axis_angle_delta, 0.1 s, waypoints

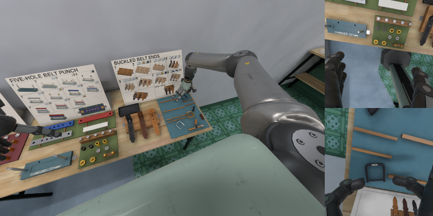R 618 -421 53, -1 2 -100, -23 97 2, 47, tips 0 -33 129, 23 101 131, 0 31 131, -23 102 129. L 400 338 347, 0 0 -100, 0 -100 0, 126, tips 0 76 145, 23 -74 147, 0 -74 147, -23 -74 147. Base. Head -22 54. Camera 123 -27 708, 54 -22 -81, -37 -93 0

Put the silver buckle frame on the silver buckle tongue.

right position: 0.1 -0.9 -1.4; rotation: -0.42 -0.03 -0.91 1.4; gripper: 4.8; thumb: 0.0 -0.1 0.0; index: 0.0 0.2 -0.1; middle: 0.0 0.1 0.0; ring: 0.0 0.0 -0.1
left position: 0.0 0.0 0.0
base: 0.0 0.0 0.0
head: 0.1 0.1
